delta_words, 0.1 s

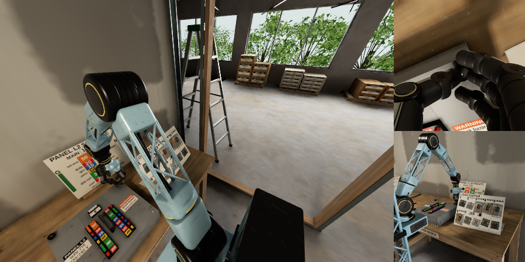R -500 716 496, 0 100 -1, 86 1 51, 7, tips 0 -9 171, 30 4 174, 0 22 179, -30 4 173. Base. Camera 836, 0 56 83, 100 0 0

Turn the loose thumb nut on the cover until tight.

R right 1 down 6 cw 19 tipright 1 close 7t500516493i500499500m500482494r500499500 B500500500
